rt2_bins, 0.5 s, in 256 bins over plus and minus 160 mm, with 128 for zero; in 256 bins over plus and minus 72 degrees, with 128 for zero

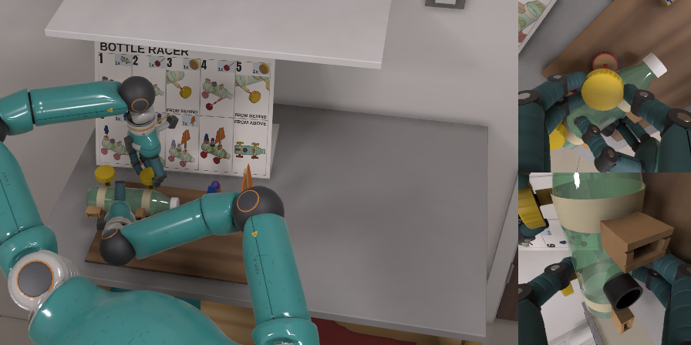R 433 324 61, 74 52 -42, -42 -14 -90, 53, tips 0 -37 145, 12 34 146, -12 34 147. L 492 278 113, 2 3 -100, -48 -88 -4, 35, tips 0 26 145, 12 -26 147, -12 -27 146. Camera -494 -503 1362, 62 32 -71, 43 -90 -3

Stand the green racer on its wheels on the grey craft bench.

0 128 128 128 128 128 128 178 128 128 128 128 128 128 128 128 128 128 128 119 128 128 128 217 128 120 122 128 136 124 128 135 125
